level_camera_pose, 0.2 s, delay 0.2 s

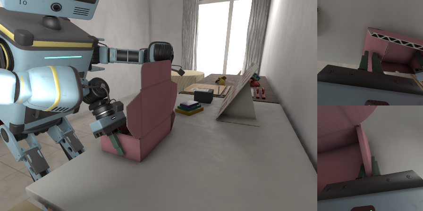R -117 306 506, 41 89 -21, -45 0 -89, 9. L 6 215 749, -5 100 -8, -44 -9 -89, 12. Base. Camera 331, 0 30 96, 100 0 0
R471577376541589479455500411009 L501554437495600492456491411012 B500500500

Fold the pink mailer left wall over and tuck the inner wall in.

R471577376541589479455500411000 L498555431499600499455499411068
